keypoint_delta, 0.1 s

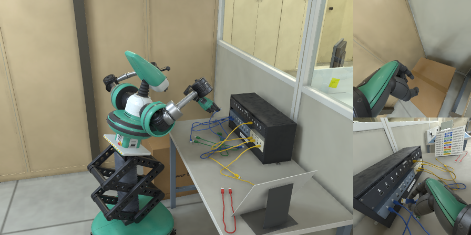R 271 836 1997, 71 65 29, 39 -3 -92, 2, tips 10 34 124, 16 57 125, 6 45 63, -10 43 56, -22 42 51. L -79 815 2337, 21 98 -6, -27 0 -96, 14, tips 15 -27 124, 15 -68 126, 6 -43 74, -10 -40 66, -21 -39 59. Base. Camera 1776, 0 41 91, 100 0 0

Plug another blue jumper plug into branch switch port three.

R476463505502477527503477537t503512496i502488496r500500500l500500501 L500500500499500496501500504t500500500i500500500m500500500r500500500l500500500 B500500500
